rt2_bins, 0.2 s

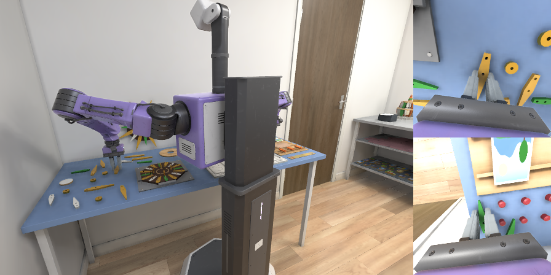R 314 -783 12, 0 0 -100, 22 98 0, 16. L 507 320 13, 0 0 -100, 36 93 0, 21. Base. Camera -526 516 455, 76 -58 -29, -62 -79 -2

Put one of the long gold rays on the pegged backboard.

0 128 129 141 128 128 128 255 128 128 141 128 128 128 255 128 128 128
